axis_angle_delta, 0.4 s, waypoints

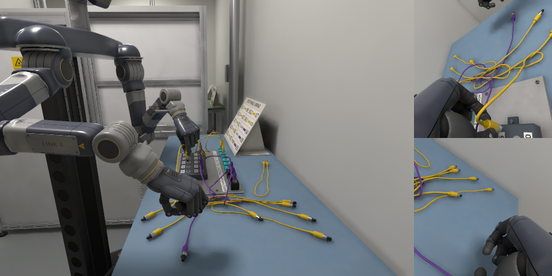R 544 -330 89, 5 11 -99, 96 28 8, 9, tips 17 29 107, 18 64 108, 7 43 74, -10 40 66, -21 39 59. L 424 19 124, 10 7 -99, -72 69 -2, 1, tips 17 -35 124, 18 -58 125, 6 -45 63, -10 -42 56, -22 -42 51. Base. Camera 715 -768 405, -25 93 -26, 97 26 -1

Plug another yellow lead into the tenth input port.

right position: 0.3 -3.1 -3.6; rotation: -0.80 0.40 -0.44 7.5; gripper: 0.9; thumb: 0.0 0.0 0.0; index: 0.0 0.0 0.0; middle: 0.0 0.0 -0.1; ring: 0.0 0.0 0.0; little: 0.0 0.1 0.0
left position: -0.5 1.0 -3.7; rotation: -0.30 0.74 0.60 2.9; gripper: 0.0; thumb: 0.3 -2.4 -1.0; index: 0.2 2.3 -1.1; middle: 0.0 0.0 0.0; ring: 0.0 0.0 0.0; little: 0.1 0.1 0.1
base: 0.0 0.0 0.0
